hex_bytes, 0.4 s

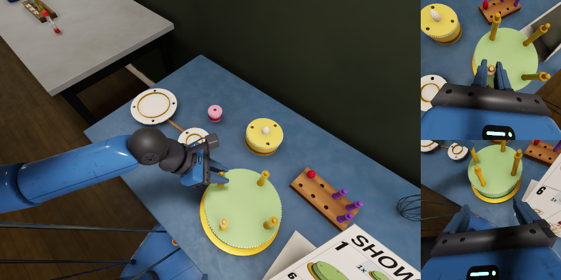R 30 479 -48, 10 71 70, 99 0 -14, 94. L 20 507 194, 67 75 1, 0 1 -100, 19. Base. Camera 669, -2 86 52, 100 2 0

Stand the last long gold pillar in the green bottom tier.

8008008008008008000007C5803836800800800FFA800800800
